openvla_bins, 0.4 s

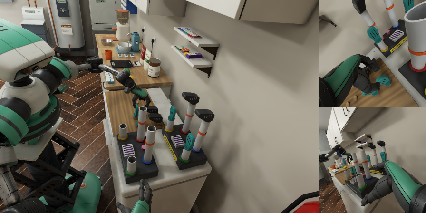R -109 331 676, -39 -18 90, 76 -61 21, 96, tips 15 -12 123, 21 106 124, 4 106 125, -13 107 122, -28 104 102. L -118 -1 1091, -11 80 59, -97 3 -22, 49, tips 15 -15 124, 24 -78 125, 7 -79 125, -10 -40 66, -21 -39 59. Base. Camera 857, 12 -79 -60

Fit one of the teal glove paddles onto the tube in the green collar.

128 128 128 128 128 128 255 128 128 128 128 128 128 128 128 128 128 128 128 128 128 128 123 145 151 130 110 115 128 128 128 128 128 128 128 128 128 128 128 128 128 128 128 128 128 128 128
